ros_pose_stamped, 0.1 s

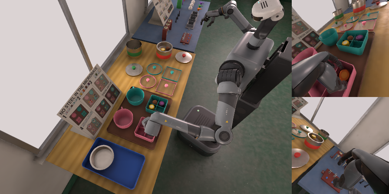R 468 -419 236, 24 8 -97, 91 34 25, 26, tips 17 17 123, 26 76 125, 6 43 74, -13 41 66. L 294 559 45, -19 -14 -97, -93 35 14, 24, tips 17 -18 123, 26 -73 125, 6 -45 64, -14 -43 56. Base. Camera 60 906 1026, 35 -43 -83, -78 -62 -1
right_pose: {position: {x: 0.4680, y: -0.4190, z: 0.2363}, orientation: {x: 0.564, y: 0.816, z: 0.100, w: 0.075}}
right_gripper: {position: 0.0259}
right_thumb: {thumb_x: 0.0169, thumb_y: 0.0173, thumb_z: 0.1232}
right_index: {index_x: 0.0262, index_y: 0.0761, index_z: 0.1250}
right_middle: {middle_x: 0.0056, middle_y: 0.0433, middle_z: 0.0744}
right_ring: {ring_x: -0.0131, ring_y: 0.0406, ring_z: 0.0665}
left_pose: {position: {x: 0.2944, y: 0.5588, z: 0.0450}, orientation: {x: 0.572, y: -0.812, z: 0.000, w: 0.120}}
left_gripper: {position: 0.0239}
left_thumb: {thumb_x: 0.0170, thumb_y: -0.0183, thumb_z: 0.1235}
left_index: {index_x: 0.0258, index_y: -0.0726, index_z: 0.1254}
left_middle: {middle_x: 0.0056, middle_y: -0.0448, middle_z: 0.0637}
left_ring: {ring_x: -0.0136, ring_y: -0.0430, ring_z: 0.0564}
base: {forward: 0.0000, left: 0.0000, turn_left: 0.000}

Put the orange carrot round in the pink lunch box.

right_pose: {position: {x: 0.4679, y: -0.4189, z: 0.2365}, orientation: {x: 0.564, y: 0.816, z: 0.100, w: 0.075}}
right_gripper: {position: 0.0261}
right_thumb: {thumb_x: 0.0170, thumb_y: 0.0171, thumb_z: 0.1232}
right_index: {index_x: 0.0261, index_y: 0.0762, index_z: 0.1250}
right_middle: {middle_x: 0.0056, middle_y: 0.0434, middle_z: 0.0742}
right_ring: {ring_x: -0.0132, ring_y: 0.0406, ring_z: 0.0666}
left_pose: {position: {x: 0.2944, y: 0.5588, z: 0.0510}, orientation: {x: 0.572, y: -0.811, z: 0.001, w: 0.120}}
left_gripper: {position: 0.0244}
left_thumb: {thumb_x: 0.0168, thumb_y: -0.0180, thumb_z: 0.1235}
left_index: {index_x: 0.0257, index_y: -0.0726, index_z: 0.1254}
left_middle: {middle_x: 0.0056, middle_y: -0.0449, middle_z: 0.0637}
left_ring: {ring_x: -0.0135, ring_y: -0.0431, ring_z: 0.0564}
base: {forward: -0.0001, left: 0.0000, turn_left: 0.000}
